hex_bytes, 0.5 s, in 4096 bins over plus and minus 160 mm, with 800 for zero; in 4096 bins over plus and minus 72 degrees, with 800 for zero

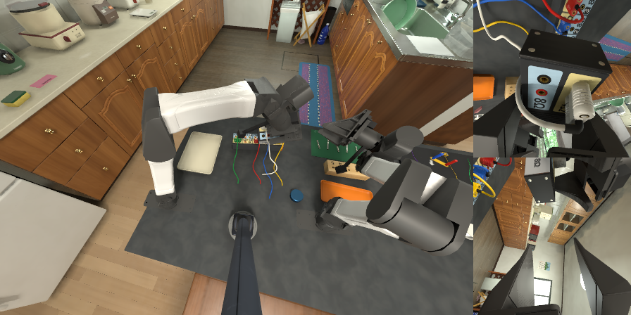R 296 405 366, -74 -4 67, -30 -88 -38, 60. L 144 446 387, 48 80 35, -4 -38 93, 65. Camera 631, 0 85 53, 100 0 0

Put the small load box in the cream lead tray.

7DA82178B8157EF81B341D238D96067788C854C33A
